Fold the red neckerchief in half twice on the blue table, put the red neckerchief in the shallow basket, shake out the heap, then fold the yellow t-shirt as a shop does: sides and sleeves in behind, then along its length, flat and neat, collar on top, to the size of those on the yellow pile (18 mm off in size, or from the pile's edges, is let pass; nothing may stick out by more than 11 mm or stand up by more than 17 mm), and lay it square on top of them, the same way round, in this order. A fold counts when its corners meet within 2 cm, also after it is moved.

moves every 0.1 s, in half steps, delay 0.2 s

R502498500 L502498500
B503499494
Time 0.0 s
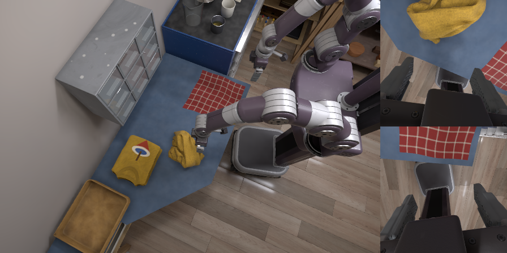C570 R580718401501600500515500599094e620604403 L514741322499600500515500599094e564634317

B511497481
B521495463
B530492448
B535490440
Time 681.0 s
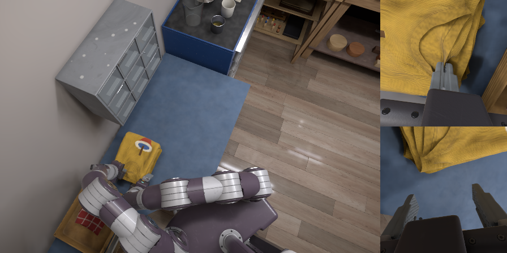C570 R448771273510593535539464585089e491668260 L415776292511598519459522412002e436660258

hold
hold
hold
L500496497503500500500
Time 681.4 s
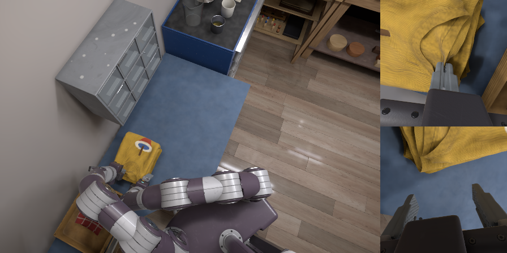C570 R448771273510593535539464585089e491668260 L415775292512597521459524412002e436660256

L499494492507500497500
L498492489508500496500
L496492488508500496500
L496494488509500494500
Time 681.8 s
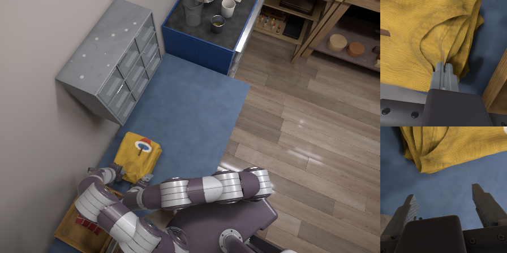C570 R448771273510593535539464585089e491668260 L415774291514596525459528413002e435659254

L496492488511500495500
L496492488511500495500
L495492489510500497500
L499494492510500497500
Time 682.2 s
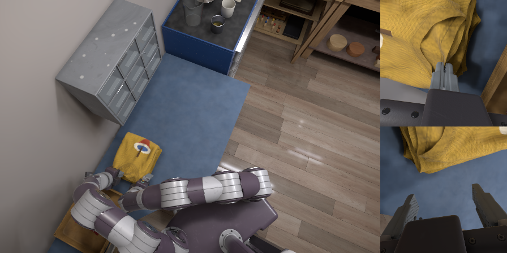C570 R448771273510593535539464585089e491668260 L413773288517593531460536415002e433660250

L500494493
L501496496503500500500
hold
hold
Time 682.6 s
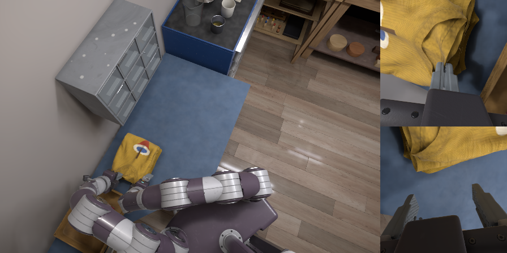C570 R448771273510593535539464585089e491668260 L412772286519591536461540417002e432660247

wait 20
R521492512502498501494
R540484526503494502485
R555480536503492502500
R558478543502490504496
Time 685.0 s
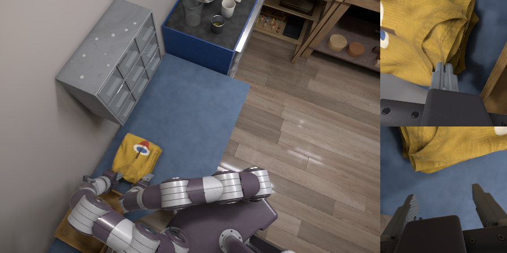C570 R451770275509593536538464585075e493664261 L412772286519591536461540417002e432660247

R555482551504488505500
R549486556504486505500
R541492560503486507500
R537498565503484510500
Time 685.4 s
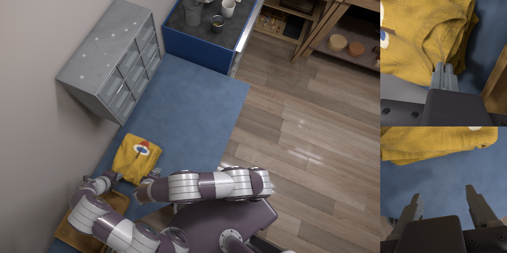C570 R462766285503592538532463587070e500654267 L413772287519591536461540417002e432660247

R537500572504480512500
R538500575504476515500
R538502578505474518500
R540502579503472519500
